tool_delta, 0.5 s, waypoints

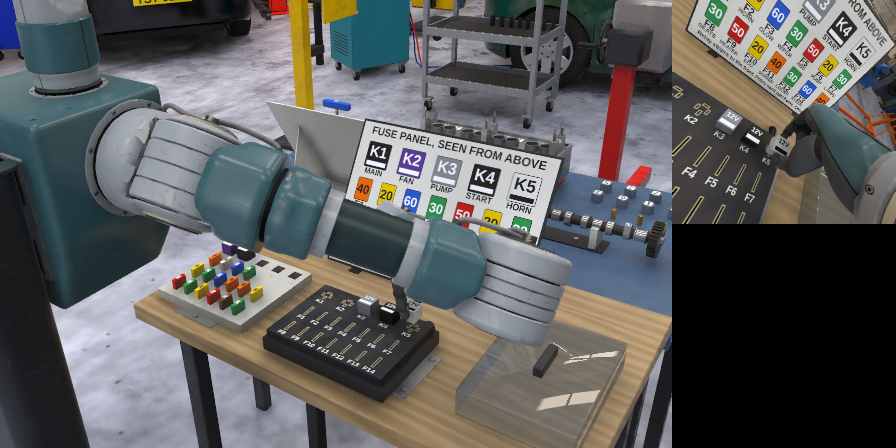R 100 669 962, -1 100 1, 59 0 81, 13, tips 16 26 124, 16 64 125, 6 45 62, -10 42 56, -22 42 51. Base. Camera 1610, -2 47 88, 100 4 0

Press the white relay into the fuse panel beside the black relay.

R499500506500500500487t501514496i502487496m500500500r500499501l500500500 B500500500
